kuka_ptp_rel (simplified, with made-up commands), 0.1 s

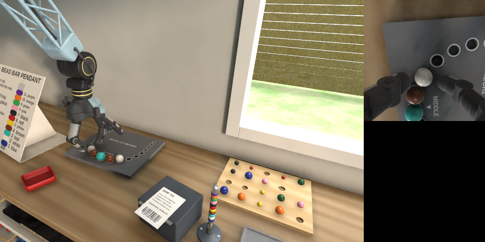R joints -35 54 -14 93 20 36 11, 711 301 49, 0 1 -100, 100 -3 0, 35, tips 0 -31 176, 30 115 165, 0 28 178, -30 115 165. Torso joints 634. Camera 277 -290 480, 79 42 -44, 48 -88 3

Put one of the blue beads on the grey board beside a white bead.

PTP_REL {A1 0.32, A2 -0.94, A3 -0.06, A4 0.29, A5 -0.46, A6 0.56, A7 -0.55}
GRIP(48.6)
SET_index({index_x 0.0, index_y 0.5, index_z -1.3})
SET_ring({ring_x 0.0, ring_y 1.1, ring_z -1.1})
